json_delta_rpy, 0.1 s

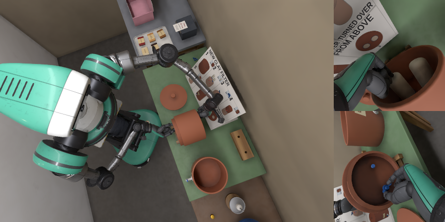R 386 127 100, 69 72 6, 52 -44 -73, 10, tips 12 29 125, 16 63 126, 6 44 74, -9 41 66, -21 39 59. L 493 226 105, -60 -57 -56, -41 -38 83, 0, tips 21 -44 80, 17 -50 125, 6 -43 74, -10 -40 66, -22 -39 60. Base. Camera 498 0 1191, -17 18 -97, 92 38 -9

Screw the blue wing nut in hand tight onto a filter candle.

{"right": {"position": {"x": 0.9, "y": -0.5, "z": 0.0}, "rotation": {"roll": 0.0, "pitch": -0.1, "yaw": -0.1}, "grip": 0.00, "thumb": {"thumb_x": 1.6, "thumb_y": 0.8, "thumb_z": -0.5}}}
